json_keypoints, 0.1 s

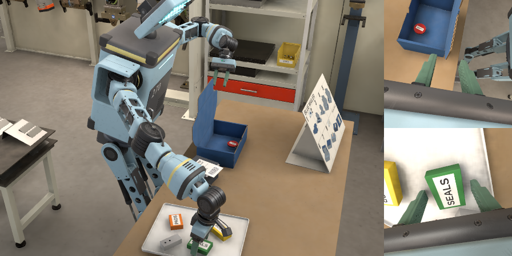R 477 -617 21, -18 3 -98, -17 -99 0, 76. L 315 210 226, 1 -71 -71, -100 1 -1, 40. Base. Camera 796 -1691 1148, -27 82 -51, 95 31 0
{"right": {"points": [498.5, -620.4, 138.6, 484.7, -569.1, 20.7, 468.8, -664.1, 20.6]}, "left": {"points": [314.2, 294.6, 310.4, 284.7, 209.8, 225.2, 344.9, 209.5, 225.9]}, "base": [0.0, 0.0, 0.000]}

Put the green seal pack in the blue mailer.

{"right": {"points": [498.4, -620.5, 138.6, 481.3, -589.0, 20.7, 472.0, -644.6, 20.7]}, "left": {"points": [314.2, 294.6, 310.2, 284.8, 209.8, 225.0, 344.9, 209.5, 225.8]}, "base": [0.1, 0.0, 0.000]}
